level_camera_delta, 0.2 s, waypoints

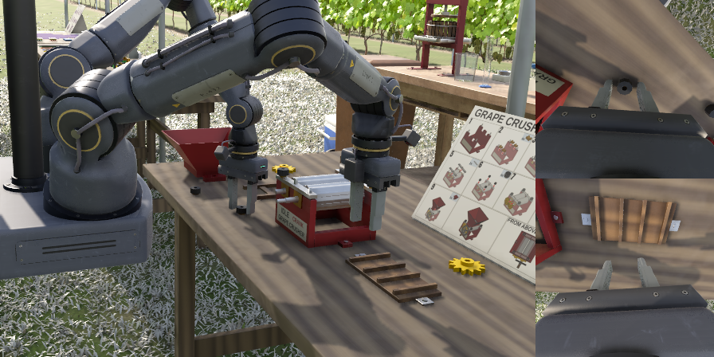R 191 399 1169, 0 100 0, 53 0 -85, 44. L -42 500 1526, 0 100 0, -80 0 60, 42. Base. Camera 519, 1 27 96, 100 -4 0

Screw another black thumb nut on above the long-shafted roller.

R500500500 L500500500500501500460 B500500500
